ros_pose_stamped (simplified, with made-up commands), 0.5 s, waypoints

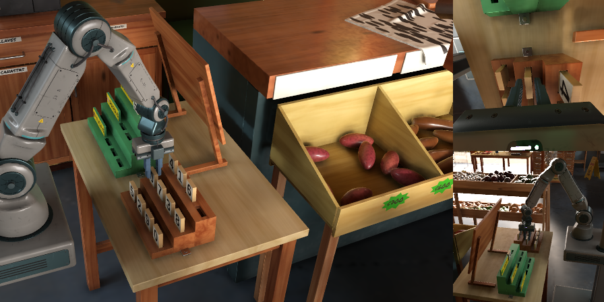R 446 92 99, 0 -1 -100, 100 4 0, 22. Base. Camera 44 -1117 1103, 38 72 -58, 90 -42 7
pose: {position: {x: 0.4463, y: 0.0925, z: 0.0991}, orientation: {x: 0.694, y: 0.720, z: -0.003, w: 0.001}}
gripper: {position: 0.0217}
base: {forward: 0.0000, left: 0.0000, turn_left: 0.000}

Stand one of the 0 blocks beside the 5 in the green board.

pose: {position: {x: 0.4463, y: 0.0925, z: 0.0991}, orientation: {x: 0.693, y: 0.721, z: -0.001, w: -0.002}}
gripper: {position: 0.0000}
base: {forward: -0.0003, left: 0.0000, turn_left: 0.000}
